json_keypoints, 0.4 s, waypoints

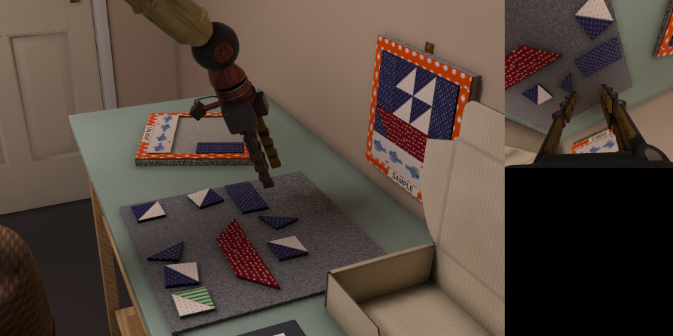R 640 48 104, 36 3 -93, 37 91 17, 48. Base. Camera 271 -937 653, 29 84 -46, 95 -32 0
{"arm": {"points": [596.2, 44.6, 215.6, 627.2, 17.1, 97.9, 652.4, 79.5, 109.8]}, "base": [0.0, 0.0, 0.000]}

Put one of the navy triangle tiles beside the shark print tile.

{"arm": {"points": [635.9, -2.1, 191.8, 626.8, -34.0, 71.5, 655.5, 28.0, 72.4]}}
